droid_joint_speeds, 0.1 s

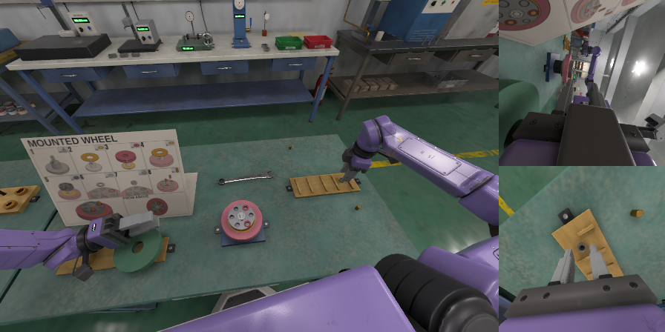R joints 130 94 47 108 53 107 100, 416 -477 54, 0 0 -100, -88 48 0, 31. L joints 139 34 -16 121 89 -100 -46, 371 195 127, 10 -100 0, 0 0 100, 32. Torso joints 733. Base. Head -14 50. Camera 124 -19 584, 62 -16 -77, -25 -97 0

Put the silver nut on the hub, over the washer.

[-0.03, -0.01, -0.05, 0.01, 0.04, -0.10, -0.02, 0.67, 0.00, 0.00, 0.00, 0.00, 0.00, 0.00, 0.00, 0.66, 0.000, 0.000, 0.000, 0.00, 0.00, 0.00]
